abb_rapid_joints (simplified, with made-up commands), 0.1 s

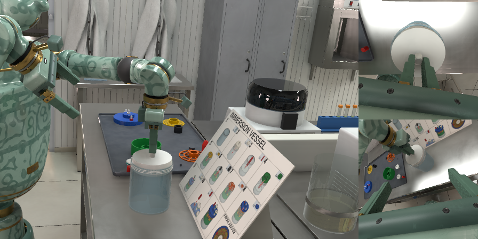R joints 72 52 -9 125 -125 124 3, 419 -227 1241, 48 59 -65, 44 -80 -40, 110. L joints 102 0 -80 59 -137 127 31, 551 -16 1062, 1 1 -100, 27 -96 -1, 14. Torso joints 310. Base. Camera 900 -1082 1522, -24 92 -31, 96 28 9
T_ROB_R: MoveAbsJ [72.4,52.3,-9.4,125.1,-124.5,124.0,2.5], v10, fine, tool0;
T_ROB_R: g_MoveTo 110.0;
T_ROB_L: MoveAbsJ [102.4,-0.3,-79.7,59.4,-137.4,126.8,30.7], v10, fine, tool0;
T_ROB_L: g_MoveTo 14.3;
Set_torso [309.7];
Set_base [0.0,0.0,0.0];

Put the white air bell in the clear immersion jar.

T_ROB_L: MoveAbsJ [98.1,0.3,-79.3,61.2,-139.4,124.1,33.0], v200, fine, tool0;
T_ROB_L: g_MoveTo 0.3;
